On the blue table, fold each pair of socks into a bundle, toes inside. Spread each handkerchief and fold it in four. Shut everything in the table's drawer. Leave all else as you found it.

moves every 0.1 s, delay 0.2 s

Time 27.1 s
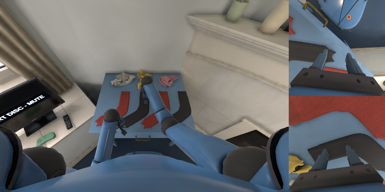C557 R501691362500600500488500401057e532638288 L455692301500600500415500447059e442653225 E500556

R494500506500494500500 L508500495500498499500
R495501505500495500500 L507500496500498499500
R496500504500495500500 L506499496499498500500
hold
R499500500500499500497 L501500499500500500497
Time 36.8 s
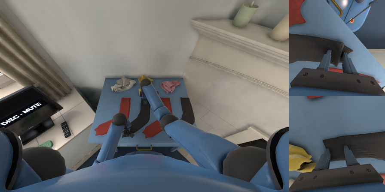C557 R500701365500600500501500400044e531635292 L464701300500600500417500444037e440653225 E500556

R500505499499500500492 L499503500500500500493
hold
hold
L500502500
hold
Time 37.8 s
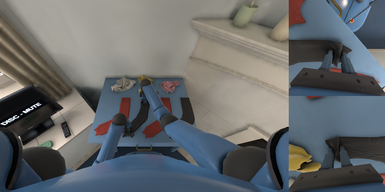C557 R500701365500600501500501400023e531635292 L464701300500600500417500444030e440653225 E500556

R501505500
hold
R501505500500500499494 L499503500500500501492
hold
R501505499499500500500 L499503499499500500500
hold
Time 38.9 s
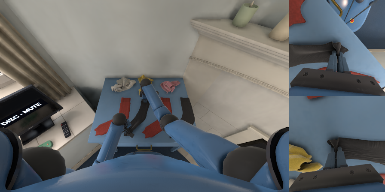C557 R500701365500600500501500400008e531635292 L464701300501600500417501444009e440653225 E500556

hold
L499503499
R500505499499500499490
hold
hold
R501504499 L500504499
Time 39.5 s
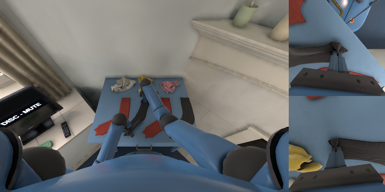C557 R500701365500600500501500400004e530635292 L464701300500600500418500443004e440653225 E500556

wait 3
R500505500 L499503499
hold
R501504499
hold
hold
L500504499
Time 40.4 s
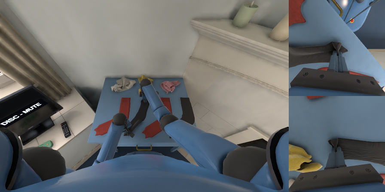C557 R500701365500600500501500400004e530635292 L464701300500600500418500443004e440653225 E500556

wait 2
L499503499
R500505500
hold
R501504499
hold
L500504499
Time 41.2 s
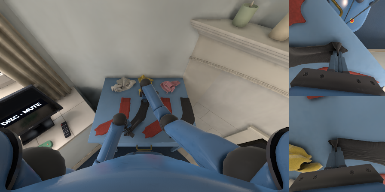C557 R500701365500600500500500400004e530635292 L464701300500600500418500443004e440653225 E500556

hold
hold
L499503499
hold
hold
hold
hold
hold
L500504499
hold
hold
L499503499
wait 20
R500493498 L501492500499501500500
R500481496 L502481501500501500500
R501472496500499500500 L505474503503500499500
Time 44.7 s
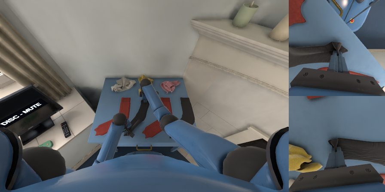C557 R500701365500600500501500400004e531635292 L464701300500600500418500443004e440653225 E500556

R503470495 L507471503505500498500
R506470494 L509470503507500497500
R508471495 L511470503508500496500
R507475496 L511474503507500497500
R506480497 L509480503506500498500
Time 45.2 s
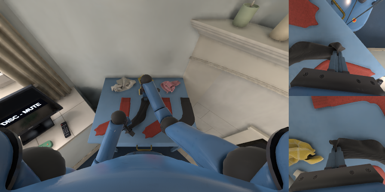C557 R501687362500600500501500400004e532637289 L467687301503600507418506444004e440653225 E500556

R503489498 L505489502
hold
hold
R500500500
hold
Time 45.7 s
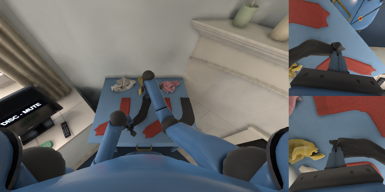C557 R504679361500600500501500400004e533637289 L471679302506599516418514445004e439653225 E500556

hold
L500500499
R501500499
hold
hold
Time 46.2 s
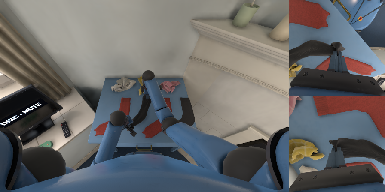C557 R504679361500600500501500400004e533637289 L471679302506599515418514445004e439653225 E500556

hold
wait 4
R506484503506500502500 L508484503504500497500
R513469505511500504500 L517469506508500494500
R519470505511500504500 L523469507508500494500
R523479506509501503500 L526478507506500494500
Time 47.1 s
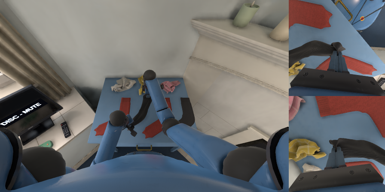C557 R506674361498600506501506400004e534638287 L473674303509598520418519445004e439653225 E500556

R528489505506501501500 L531489507502501495500
R534496505504500499500 L535497505499501496500
R540500504502500498500 L540500504498500497500
R544500503501500498500 L544500503498500497500
R546500502501500498500 L547499502498501497500
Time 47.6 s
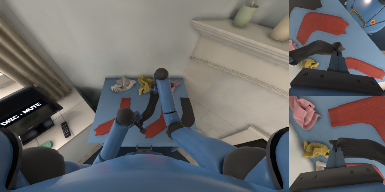C557 R521666364495598518500518402004e541642283 L490666306518595525420529447004e442654234 E500556

R546500502501500498500 L547499501498501497500
R543500502501500498500 L544499501
R539500501501500498500 L540500501499501498500
R533500501 L533500501499501498500
R525499501501501499500 L525500501499500498500
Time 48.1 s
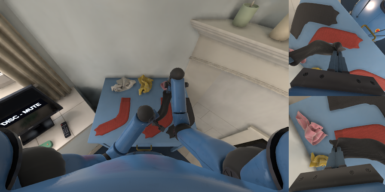C557 R545666366498598520501520402004e549643282 L514666307522595522421530447004e452653247 E500556

R514499501 L514499500
R504500500501500499500
hold
L499500500
hold
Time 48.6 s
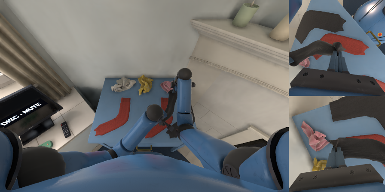C557 R554667366500598521501521402004e553644282 L523666308523595521421531447004e458652251 E500556

hold
hold
B499500500
R500499500 B498497500
B497490500
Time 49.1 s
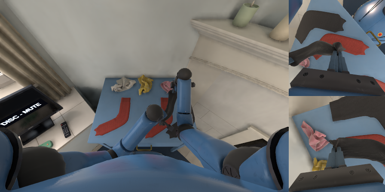C557 R554667366500598521501521402004e553644282 L523666308524595521421531447004e458652251 E500556

B495480500
B493470500
B491462500
B489457500
B488454500
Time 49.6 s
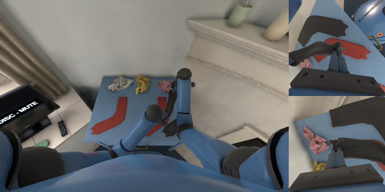C557 R555666366500598521501521402004e552644282 L524666308524595521421532447004e457652251 E500556

B488455500
B489457500
B490461500
B492467500
B494475500
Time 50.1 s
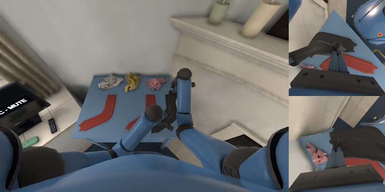C557 R554666366500598521501521402004e550644283 L523666308524595521421531447004e456652252 E500556

B496484500
hold
hold
hold
hold
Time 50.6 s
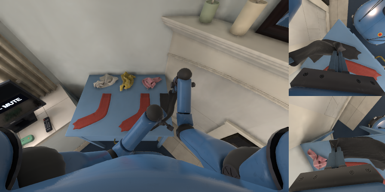C557 R554666366499598521501521402004e552644282 L523666308523595521421531447004e457652251 E500556

hold
hold
hold
hold
hold
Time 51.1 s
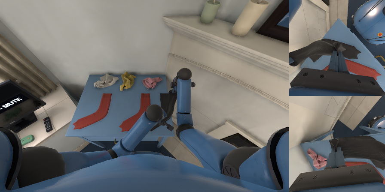C557 R554666366500598521501521402004e552644282 L523666308524595521421531447004e458652251 E500556

hold
hold
hold
R500506499497500500500 L499507500498500502500
R498513499494500500500 L497514500497500504500
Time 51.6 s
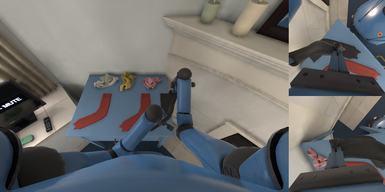C557 R554666366500598521501521402004e553644282 L523666308524595521421531447004e458652251 E500556

R497518499492500500500 L496518500496500505500
R497519500491500500500 L496519501495500505500
R496518500493500500500 L495518502495500505500
R494516501495500500500 L494516502496500505500
R492515503496500500500 L492515503496500505500
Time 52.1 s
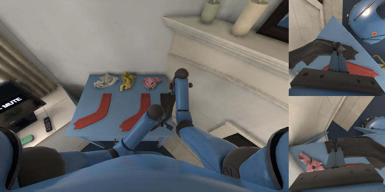C557 R553675366500600508501508400004e553642285 L522675308516598514419521445004e459652252 E500556

R490514504497500500500 L490515505496500505500
R490515504497500500500 L489515505496500505500
R490515504498500500500 L489515505496500505500
R491515504499500500500 L491515505497500504500
R492515504 L492515504498500503500
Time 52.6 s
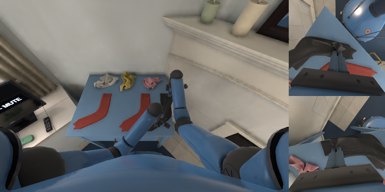C557 R548683368500600501501501400004e551640288 L517683310507600506418509444004e459652254 E500556

R493515504 L492515504498500503500
R493516503 L493516504497500503500
R494517503 L494517503
R495517503 L495518502499500501500
R496517502 L496517502
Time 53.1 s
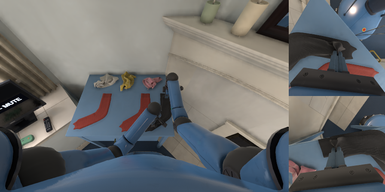C557 R544692370500600500501500400004e549639290 L512692313501600501417501444004e459651255 E500556

R497515501 L497515502
R498509500 L499509501
hold
L500500500
hold
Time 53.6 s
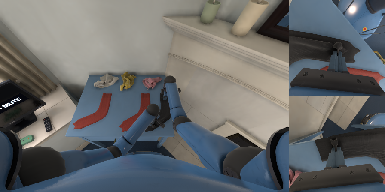C557 R542700370500600500501500400004e548638291 L511700314500600500417500444004e458652255 E500556

hold
hold
R500500501
hold
hold
L500500501
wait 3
R501502499499499500510 L501501499500499500504
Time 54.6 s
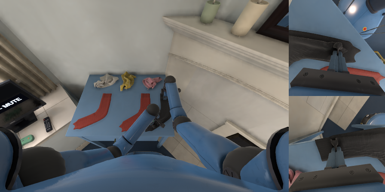C557 R542699371500600500501500400004e548638291 L511700314500600500417500444004e458652255 E500556

R501503499 L501502499500499500510
R501502501 L500502498
R501501502500500500518 L499501498500500500517
R500500503 L497500498
R500500504500500500515 L496500497500500500508
R500500506 L496500496
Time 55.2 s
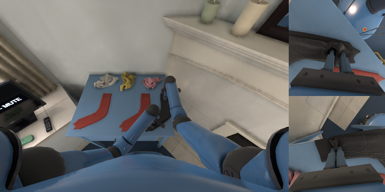C557 R543700371500600500502500400014e549638292 L511700314500600500418500443022e458652254 E500556

R500500506500500500508 L495500497500500500507
R500500507 L494501497
R500500506500500500508 L495501497499500500508
R500499506 L495500497
R499500505500500500508 L496500497500500500508
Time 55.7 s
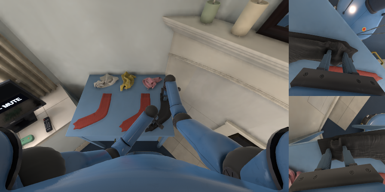C557 R543701374500600499502499400037e548635295 L508700312500600500418500443037e456652252 E500556

R499500504 L497500498
L498500499
L499500499
R500498501501500500503 L500499499500500501504
R500493501 L499493499
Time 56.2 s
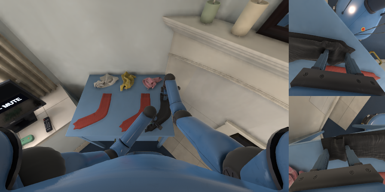C557 R542700376500600499502499400053e548634297 L507700311500600500418500443053e455653251 E500556

R500487501500500500504 L499487499500500500503
R500484502 L498483499
R500483503 L498483499
R500489501 L499490499
hold
